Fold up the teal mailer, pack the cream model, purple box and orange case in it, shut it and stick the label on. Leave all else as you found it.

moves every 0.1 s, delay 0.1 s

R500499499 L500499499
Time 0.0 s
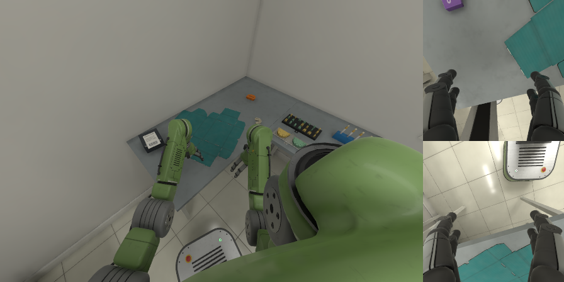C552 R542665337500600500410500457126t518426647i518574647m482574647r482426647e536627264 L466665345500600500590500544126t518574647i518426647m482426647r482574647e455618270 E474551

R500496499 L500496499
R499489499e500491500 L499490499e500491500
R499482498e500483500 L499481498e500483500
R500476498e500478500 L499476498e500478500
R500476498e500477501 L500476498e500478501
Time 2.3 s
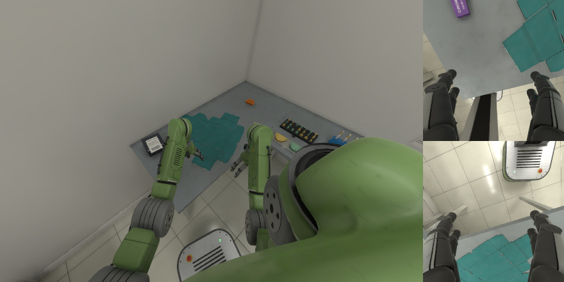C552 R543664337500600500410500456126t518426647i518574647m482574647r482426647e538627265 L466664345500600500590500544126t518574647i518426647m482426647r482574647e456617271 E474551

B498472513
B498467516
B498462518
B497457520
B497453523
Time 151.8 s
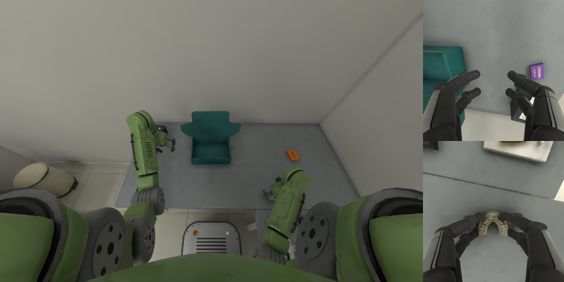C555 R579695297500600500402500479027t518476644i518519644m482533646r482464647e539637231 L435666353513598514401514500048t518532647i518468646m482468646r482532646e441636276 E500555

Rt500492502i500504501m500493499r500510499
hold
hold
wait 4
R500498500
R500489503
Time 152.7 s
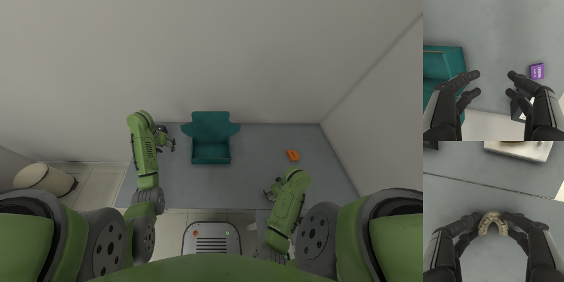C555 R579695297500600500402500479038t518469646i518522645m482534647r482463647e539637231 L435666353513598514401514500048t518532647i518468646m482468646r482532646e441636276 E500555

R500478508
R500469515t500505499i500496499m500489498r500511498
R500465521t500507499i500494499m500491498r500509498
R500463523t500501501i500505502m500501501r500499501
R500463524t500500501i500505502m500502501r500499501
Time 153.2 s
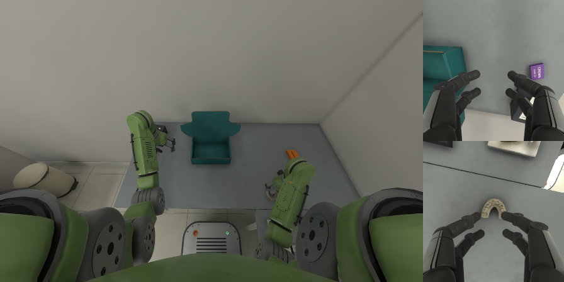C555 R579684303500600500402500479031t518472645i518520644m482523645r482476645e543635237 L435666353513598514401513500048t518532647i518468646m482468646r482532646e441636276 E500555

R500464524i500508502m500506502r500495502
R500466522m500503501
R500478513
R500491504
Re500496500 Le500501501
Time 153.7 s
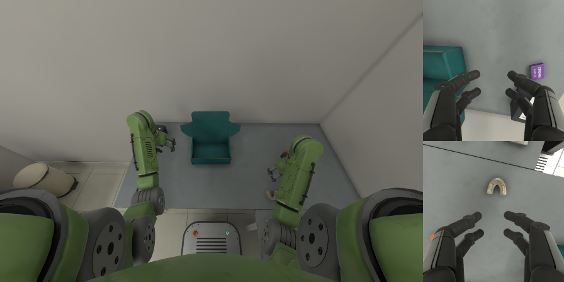C555 R579667314500600500402500479039t518472646i518527646m482527646r482473647e549628248 L435666353513598514401513500048t518532647i518468646m482468646r482532646e441636275 E500555

hold
hold
R500508493t500497500i500503500m500504500r500497500
R501517488500501500500t500492500i500509500m500509500r500491500
R500521484500502500500t500486500i500514500m500514500r500486500
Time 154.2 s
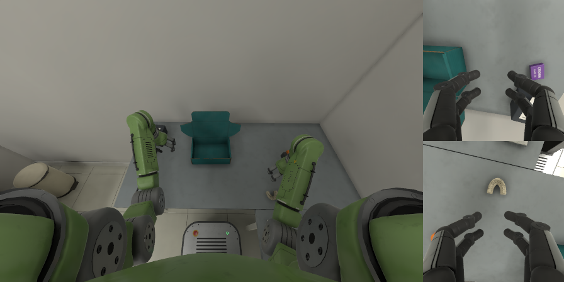C555 R579668314500600500402500479040t518472646i518528647m482528646r482472647e548627247 L435666353513598514401513500048t518532647i518468646m482468646r482532646e441637276 E500555

R500520484t500483500i500518500m500517500r500483500
R500520484500502500500t500485500i500516500m500516500r500484500
R501520485500502500500
R501520486500502500500
R501519485m500502500
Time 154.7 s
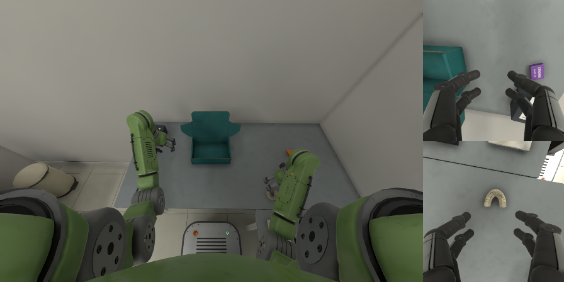C555 R579679306500600500402500482081t518451647i518548647m482548647r482452647e545633240 L435666353513598514401513500048t518532647i518468646m482468646r482532646e441637276 E500555

R500519485500501500500
R500520485500502500500
R500520487
R500520489
R500519493500501500500
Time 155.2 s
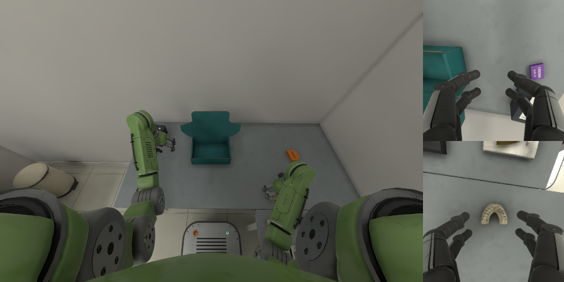C555 R580690299500600500401500485084t518450646i518550647m482550647r482450647e540636233 L435666353513598514401514500048t518532647i518468646m482468646r482532646e441637276 E500555

R501517497
R501510499
hold
hold
hold
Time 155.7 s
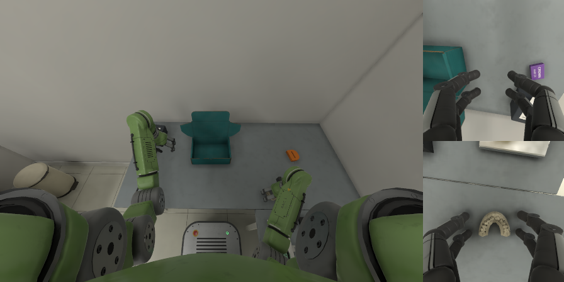C555 R580696297500600500401500486084t518450646i518550647m482550647r482450647e540637232 L435666353513598514401513500048t518532647i518468646m482468646r482532646e441637276 E500555

hold
R500500499t500504500i500497500m500497500r500502500
R500501498t500510500i500492500m500492500r500508500
Rt500512500i500488500m500488500r500511500
Rt500509500i500488500m500488500r500512500
Rt500506500i500488500m500488500r500512500
Rt500509500i500489500m500489500r500512500
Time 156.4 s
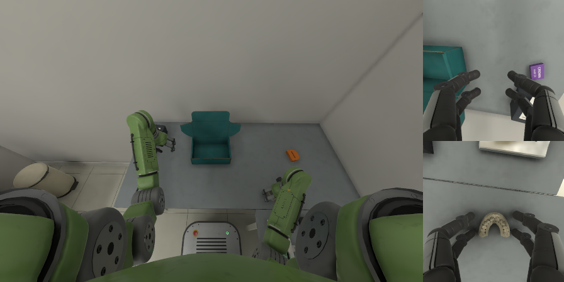C555 R580696297500600500401500486062t518461647i518540647m482540647r482458647e540637232 L435666353513598514401514500048t518532647i518468646m482468646r482532646e441637276 E500555

Rt500504500i500495500m500495500r500506500
Rt500505500i500496500m500501500r500499500
Rt500501499i500497499m500496499r500504499
Rt500506499i500491498m500489498r500511498
Rt500510498i500484496m500481497r500519497
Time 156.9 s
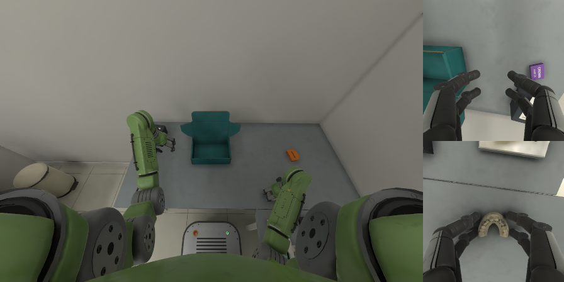C555 R580696297500600500401500486044t518469646i518529646m482536647r482462647e540637232 L435666353513598514401514500048t518532647i518468646m482468646r482532646e441637276 E500555

Rt500512497i500482495m500477495r500523495
R500500499i500487496
R500497499t500493502i500510502m500494500r500509500
R500493500t500491503i500512503m500493500r500510500
R500484504t500491503i500514503m500492500r500512500
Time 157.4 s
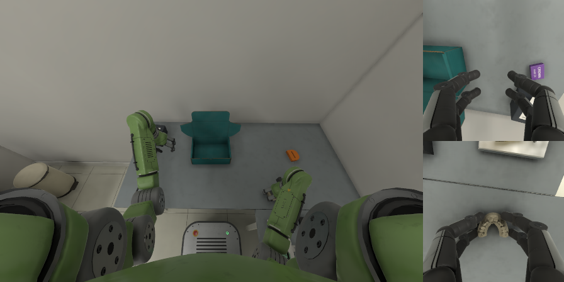C555 R580696297500600500401499486031t518475645i518522645m482535647r482463647e539637232 L435666353513598514401513500048t518532647i518468646m482468646r482532646e441637276 E500555

R501476508t500497500i500506501m500490499r500514499
R501469515t500501500i500500501m500488499r500514499
R500465521i500497499m500486498r500515498
R500465524m500484498r500516498
R500465524m500483498r500517497
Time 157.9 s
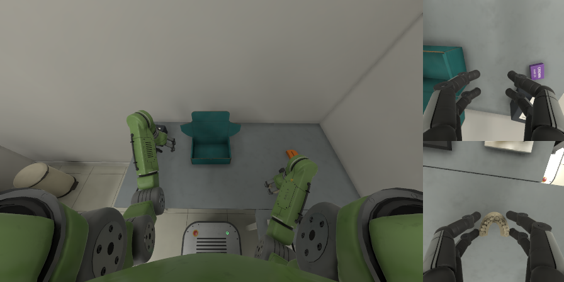C555 R580681305500600500401500486043t518471647i518530647m482537648r482465648e543635237 L435666353513598514401513500048t518532647i518468646m482468646r482532646e441637276 E500555

R500464524m500481497r500518497
R500466522m500480496r500519496
R500479513i500500501m500479496r500520496e506485513 Le500501500
R499492504m500478495r500522495
Rm500476494r500523494
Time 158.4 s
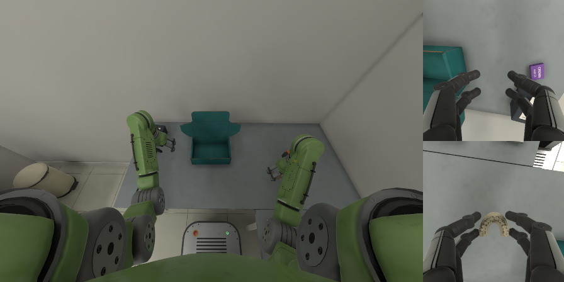C555 R579667314500600499401500486042t518471647i518529646m482536648r482465648e549627248 L435666353513598514401513500048t518532647i518468646m482468646r482532646e441637275 E500555

Rm500475494r500524494
Rm500474494
Rm500473493r500526493
Rm500472492r500527492
R501500499m500471492r500528492
Rm500470491r500529491
R500500499m500469491r500530491
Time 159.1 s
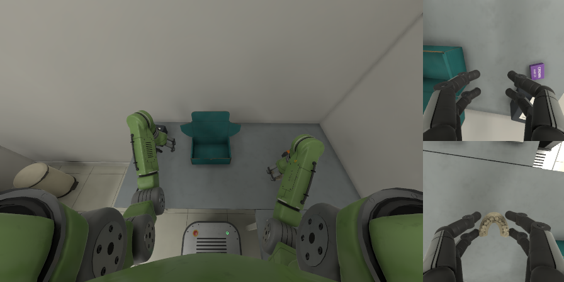C555 R580667315500600500401500486042t518471647i518529647m482536647r482465648e549627248 L435666353513598514401513500048t518532647i518468646m482468646r482532646e441637276 E500555

Rm500467490r500531490
hold
Rm500465489r500533489
R488500505500495500500m500464488
R467500516501486500500r500534488
R450500523501479500500m500463487r500535488
R444499525500477500500m500462486r500536487
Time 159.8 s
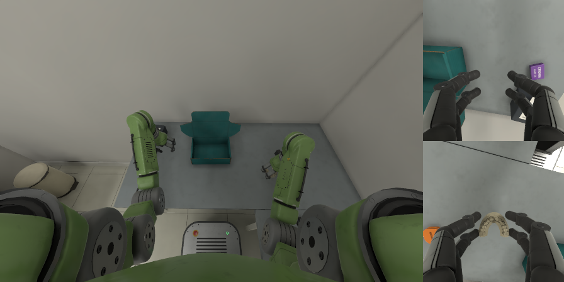C555 R571668319500600500404500473042t518471647i518529647m482535647r482465647e548627249 L434666353513598514401513500048t518532647i518468646m482468646r482532646e441637276 E500555

R444499526500477500500m500461486r500537487
R445499526500477501500m500460485r500538486
R444500526501477501500m500459485r500539486
R445500525501477501500
R445499525501477501500m500458484r500540485
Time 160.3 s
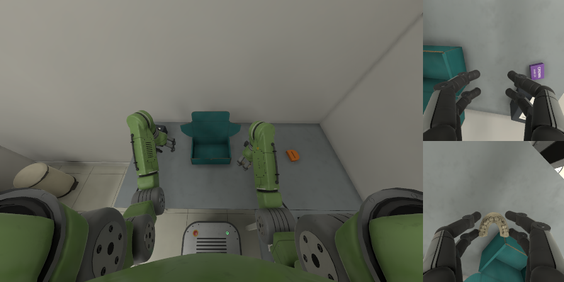C555 R542668333501600500423500436042t518471647i518529647m482535647r482465647e546627258 L435666353513598514401513500048t518532647i518468646m482468646r482532646e441637276 E500555

R444499526500476501500r500541485
R444499526500476501500
R445499526501477501500r500542484
R445499526501477501500
R445499525501477501500
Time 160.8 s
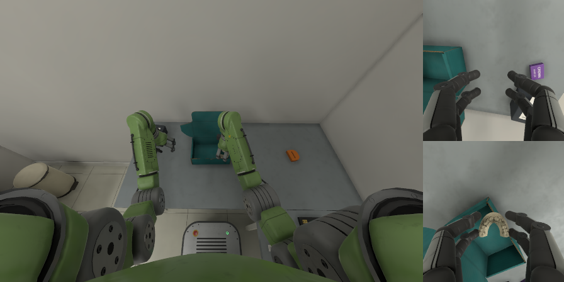C555 R513668346501600499456500410042t518471647i518529647m482535647r482465647e537624274 L435666353513598514401513500048t518532647i518468646m482468646r482532646e441637275 E500555

R445499526501477501500
R445499526501476501500
R450505523501479501500
R459516519501483501500
R474530512501488501500
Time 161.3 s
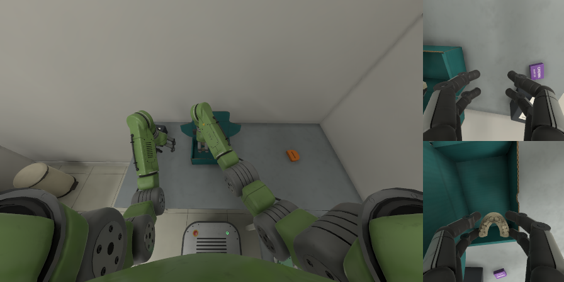C555 R485670359501600499494499400042t518471647i518529647m482535647r482465647e522616291 L435666352513598514401513500048t518532647i518468646m482468646r482532646e441637275 E500555

R489540506
R499543501
R502539499
R503532499
R502525500
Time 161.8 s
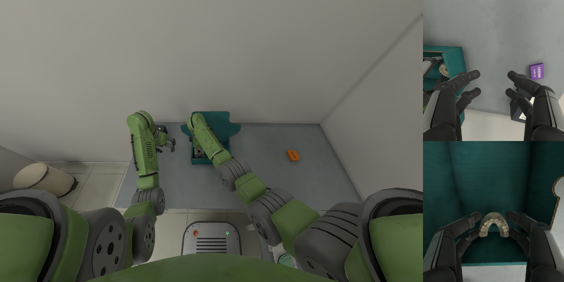C555 R480690362501600499502499400042t518471647i518529647m482535647r482465647e517617295 L435666352513598514401513500048t518532647i518468646m482468646r482532646e441637275 E500555

R502517499501500501500
R501507499
hold
Rr500542484
hold
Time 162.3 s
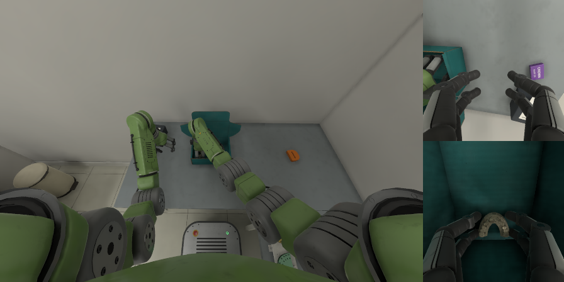C555 R480696362500600500502500400042t518471647i518529647m482535647r482465647e517619296 L435666352513598514401514500048t518532647i518468646m482468646r482532646e441637275 E500555

hold
hold
L501498499
hold
L502499499
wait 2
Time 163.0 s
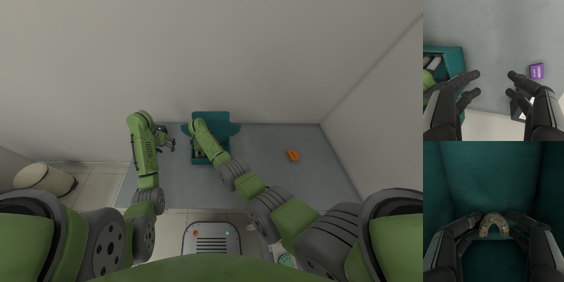C555 R480696362500600500502500400042t518471647i518529647m482535647r482465647e517619296 L435666353513598514401514500048t518532647i518468646m482468646r482532646e441637275 E500555

Rt500496500i500504500m500461486r500539486 Lt500503500i500497500m500497500r500503500
Rt500491500i500510500m500466488r500534488 Lt500508500i500491500m500491500r500509500
Rt500486500i500515500m500472491r500528491 Lt500514500i500486500m500486500r500514500
Rt500485500i500517500m500477493r500523493 Lt500513500i500486500m500486500r500514500
Ri500515499m500479494r500520494 Li500491500
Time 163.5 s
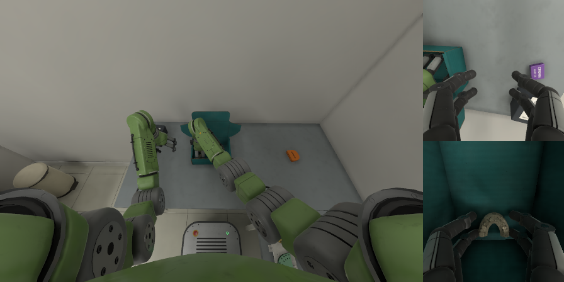C555 R480696362500600500502500400062t518460647i518538647m482535647r482465647e517619296 L435666353513598514401514500068t518542647i518459647m482459646r482541646e441637275 E500555

Ri500513499m500481495r500518495
Ri500510499m500483496r500516496
Ri500504500m500486497r500514497
Ri500498501m500488498r500512498
Ri500496500m500491498r500510498
Rm500493499r500508499
Ri500496500m500495499r500506499
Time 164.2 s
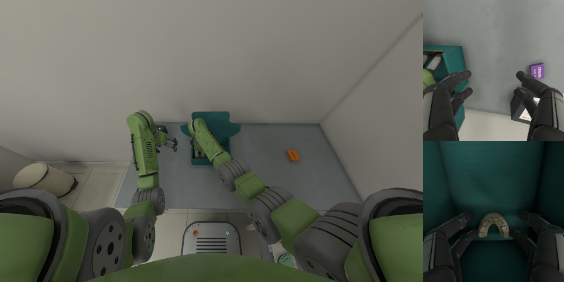C555 R480696362500600500502500400082t518453647i518551646m482536646r482463646e517619295 L435666353513598514401514500079t518548647i518453646m482452646r482548646e441637275 E500555

Rm500498500r500504500
Rm500499500r500502500
Rm500502500r500499500
Rm500503500r500497500
Rm500505501r500496501
Rm500507501r500494501
Rm500508501r500492501
Rm500508500r500491500
